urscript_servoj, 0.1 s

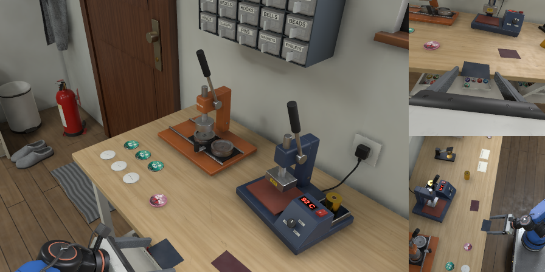R joints -44 -25 141 -68 41 -88, 683 100 14, 83 -4 -55, -5 -100 -1, 108. Camera 412 -406 779, 54 63 -56, 76 -65 0
servoj([-0.7750, -0.4330, 2.4534, -1.1783, 0.7221, -1.5292])
rq_move(40)

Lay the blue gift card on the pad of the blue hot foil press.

servoj([-0.7729, -0.4314, 2.4558, -1.1790, 0.7188, -1.5290])
